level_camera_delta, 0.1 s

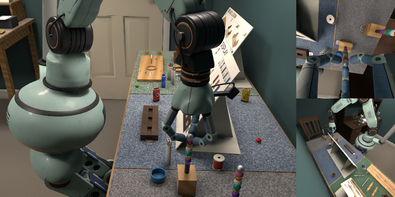R 96 397 538, 0 100 0, -35 0 -94, 22, tips 0 -19 133, 17 10 133, -17 9 133. Base. Camera 548, 0 47 88, 100 0 0

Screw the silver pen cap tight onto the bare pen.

R500500499500446500500t500500500i500500500m500500500 B500500500
